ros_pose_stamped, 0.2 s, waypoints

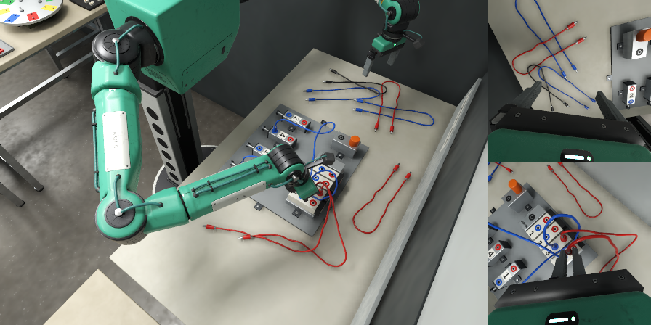R 603 -111 155, 27 42 -86, 83 -55 -1, 12. L 556 431 210, -1 0 -100, -39 -92 1, 110. Base. Camera 725 -598 956, -34 46 -82, 81 59 -1
right_pose: {position: {x: 0.6026, y: -0.1108, z: 0.1545}, orientation: {x: -0.851, y: -0.456, z: -0.227, w: 0.127}}
right_gripper: {position: 0.0115}
left_pose: {position: {x: 0.5558, y: 0.4307, z: 0.2103}, orientation: {x: 0.980, y: -0.197, z: -0.002, w: 0.002}}
left_gripper: {position: 0.1100}
base: {forward: 0.0000, left: 0.0000, turn_left: 0.000}

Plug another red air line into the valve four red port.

right_pose: {position: {x: 0.6139, y: -0.1026, z: 0.1065}, orientation: {x: -0.829, y: -0.473, z: -0.259, w: 0.151}}
right_gripper: {position: 0.0000}
left_pose: {position: {x: 0.5556, y: 0.4304, z: 0.2105}, orientation: {x: 0.981, y: -0.195, z: -0.002, w: 0.002}}
